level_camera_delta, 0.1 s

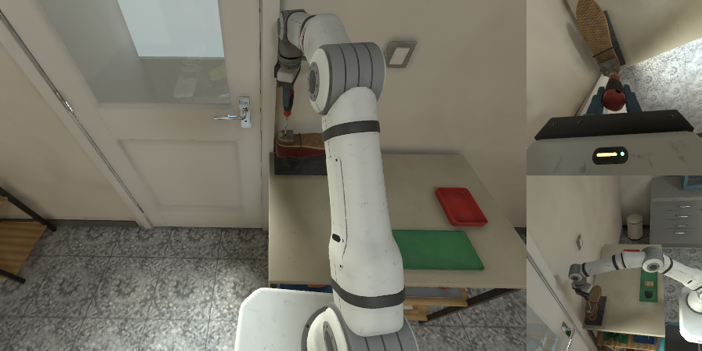R 81 473 723, 2 100 2, -32 3 -95, 33. Base. Head 5 50. Camera 820, 0 77 64, 100 0 0

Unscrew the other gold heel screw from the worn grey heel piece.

R500505499500439498491 B500500500 E500499
